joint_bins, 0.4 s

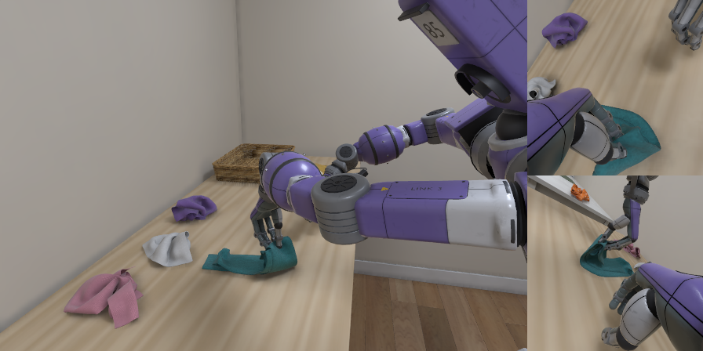R joints 79 87 -71 99 132 -36 -65, 468 -360 868, 14 15 -98, 67 71 21, 28, tips 15 25 124, 21 68 125, 4 69 125, -12 69 122. L joints 108 -10 -82 51 70 -76 23, 548 -154 878, -29 23 -93, -73 57 37, 2, tips 16 -35 126, 22 -53 126, 4 -50 127, -13 -47 122. Torso joints 397. Base. Camera 354 653 1333, 25 -92 -30, -97 -26 -3

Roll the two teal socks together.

128 128 128 127 128 128 127 74 128 128 128 128 128 128 128 128 128 128 128 128 133 122 122 115 140 129 122 0 128 128 128 128 128 128 128 128 128 128 128 128 129 128 128 128
